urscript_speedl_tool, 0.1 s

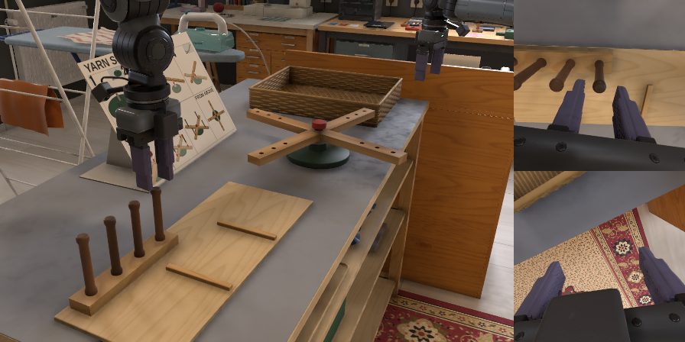R 493 358 1454, 0 100 0, 65 0 76, 94. L -165 357 752, 0 100 0, 58 0 81, 36. Base. Camera 503, 0 42 91, 100 0 0

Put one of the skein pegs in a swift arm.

speedl(in_tool([0.000, 0.000, 0.000, 0.00, 0.00, 0.00]), a=5) # right
rq_move(0) # right
speedl(in_tool([0.007, 0.004, 0.080, 0.00, 0.00, 0.00]), a=5) # left
rq_move(157) # left
set_base([0.000, 0.000, 0.00])
